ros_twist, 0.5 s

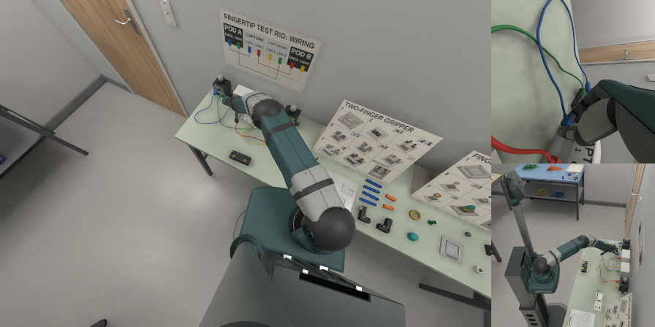R 672 458 42, 61 -14 -78, 20 98 -2, 6, tips 17 32 125, 15 60 126, 7 45 62. Base. Camera -6 188 894, 35 10 -93, 27 -96 0

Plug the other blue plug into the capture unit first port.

twist: {linear: {x: 0.021, y: -0.008, z: 0.000}, angular: {x: -0.05, y: -0.09, z: 0.06}}
gripper: {position: 0.000}
thumb: {thumb_x: 0.000, thumb_y: 0.000, thumb_z: 0.000}
index: {index_x: 0.000, index_y: 0.000, index_z: 0.000}
middle: {middle_x: 0.000, middle_y: 0.000, middle_z: 0.000}
cmd_vel: {linear: {x: 0.000, y: 0.000}, angular: {z: 0.000}}
